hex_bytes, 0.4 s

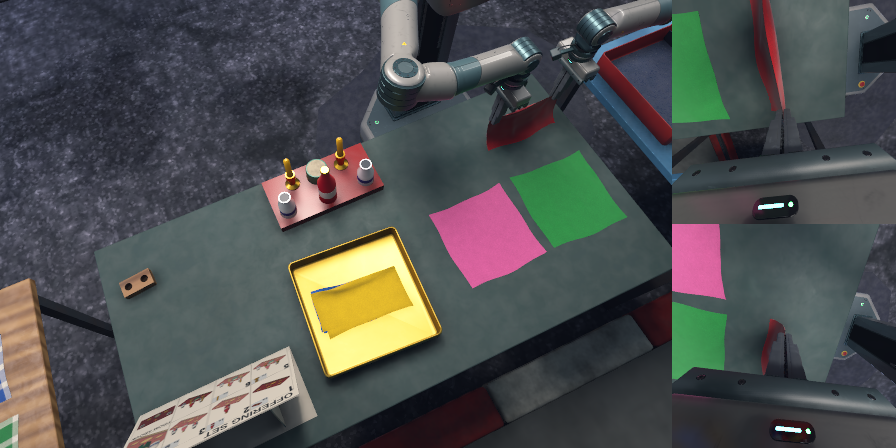R 427 1160 841, 0 100 0, -41 0 91, 2. L 623 1160 927, 0 100 0, -41 0 91, 2. Base. Camera 1274, -4 92 40, 100 4 0

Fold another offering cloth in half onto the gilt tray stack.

8064D0690800800800F9F8044CC688800800800FA0800800800
